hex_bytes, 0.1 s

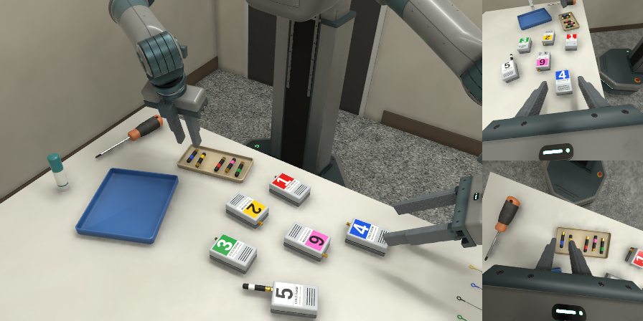R -124 635 816, 11 96 24, 92 -1 -38, 32. L 291 626 548, -68 64 35, 45 0 89, 75. Camera 702, 0 65 76, 100 0 0

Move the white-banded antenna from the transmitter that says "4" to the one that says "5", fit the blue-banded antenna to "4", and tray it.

80180280A8047F6802C0F80080080080080080069C
